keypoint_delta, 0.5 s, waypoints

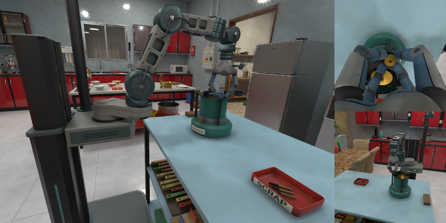R 271 137 766, 0 100 0, -93 0 37, 29, tips 0 -23 157, 24 0 157, 0 24 157, -24 0 157. Base. Camera 374, 1 29 96, 100 -2 0

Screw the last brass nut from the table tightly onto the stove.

R499500499495500504507500497t500501500i499500500m500494501r502500500 B500500500
